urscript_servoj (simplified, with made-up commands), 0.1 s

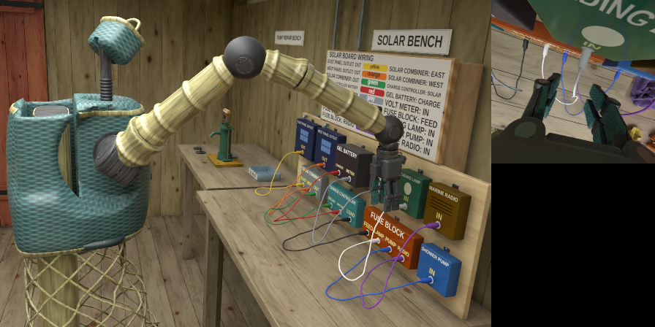R joints 143 28 -4 77 159 57 172, 831 -569 265, 10 -1 -99, -5 -100 0, 54. Torso joints 653. Base. Camera -94 -1675 726, 36 90 -26, 93 -36 5
servoj([2.4952, 0.4955, -0.0680, 1.3455, 2.7685, 0.9972, 2.9970])
rq_move(133)
set_torso([0.653])
set_base([0.000, 0.000, 0.0000])

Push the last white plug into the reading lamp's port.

servoj([2.5425, 0.5418, -0.0467, 1.3981, 2.7105, 1.0109, 2.8471])
